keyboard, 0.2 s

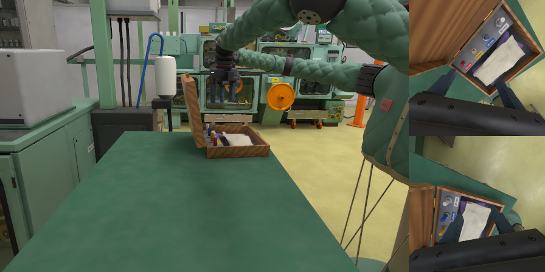R 116 232 1315, 0 100 -1, 79 0 61, 60. L 76 192 1100, -1 100 2, 79 0 61, 88. Base. Camera 414, 0 31 95, 100 -2 0

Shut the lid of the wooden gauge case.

R> d4 r13 w15 q8 L> a18 r22 w7 q8
